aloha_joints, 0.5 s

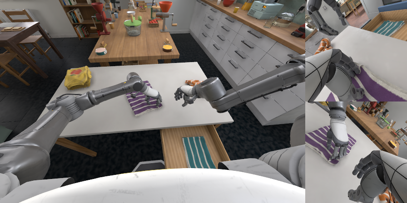R joints 92 75 -130 140 8 -45 105, 488 -210 915, -1 1 -100, 93 35 0, 39, tips 14 23 134, 25 78 135, 6 79 135, -11 79 131. L joints 54 30 -63 99 80 -60 -32, 554 -48 817, -1 -3 -100, 17 98 -3, 38, tips 14 -23 134, 24 -78 135, 6 -78 135, -12 -78 131. Torso joints 723. Base. Camera 129 -8 1414, 60 -5 -80, -9 -100 0
[0.942, 0.519, -1.093, 1.733, 1.400, -1.047, -0.551, 0.37, 0.014, -0.023, 0.134, 0.024, -0.078, 0.135, 0.006, -0.078, 0.135, -0.012, -0.078, 0.131, 1.607, 1.310, -2.274, 2.451, 0.142, -0.790, 1.825, 0.38, 0.014, 0.023, 0.134, 0.025, 0.078, 0.135, 0.006, 0.079, 0.135, -0.011, 0.079, 0.131, 0.723, 0.000, 0.000, 0.000]

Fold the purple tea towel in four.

[0.944, 0.505, -1.102, 1.728, 1.383, -1.045, -0.540, 0.57, 0.012, -0.011, 0.134, 0.025, -0.091, 0.135, 0.006, -0.086, 0.135, -0.012, -0.085, 0.131, 1.608, 1.310, -2.274, 2.451, 0.143, -0.789, 1.825, 0.37, 0.014, 0.023, 0.134, 0.025, 0.078, 0.135, 0.006, 0.078, 0.135, -0.012, 0.079, 0.131, 0.723, 0.000, 0.000, 0.000]
